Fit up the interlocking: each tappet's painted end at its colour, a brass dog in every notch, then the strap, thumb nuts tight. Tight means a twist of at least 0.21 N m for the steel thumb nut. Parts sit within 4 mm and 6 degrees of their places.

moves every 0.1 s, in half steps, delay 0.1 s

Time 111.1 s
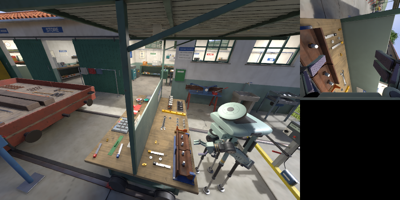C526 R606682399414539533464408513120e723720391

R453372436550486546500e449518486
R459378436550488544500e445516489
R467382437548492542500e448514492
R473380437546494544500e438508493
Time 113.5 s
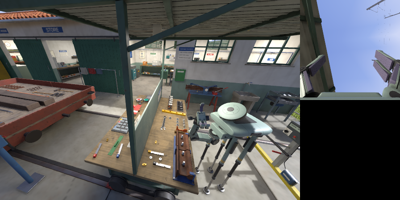C526 R587582375468433433488573433120e624703458

R517592481557528521500
R513606483561526521500
R510612490561522519500
R508620496561522519500e502492576
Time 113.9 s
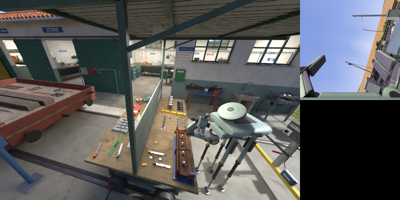C526 R590604371461461417464590474120e622703474

R506624502559520519500e505492572
R504630510561516517500
R503634518561514515500
R501634526561514513500
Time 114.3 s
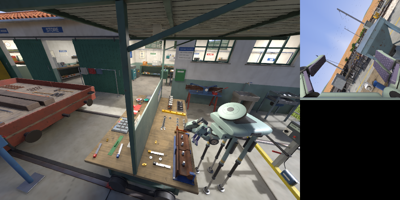C526 R591632373451493413451585520120e623702490

R501636532561512513500
R502628540557508511500
R502630548558508509500
R503628556556508507500e504512534
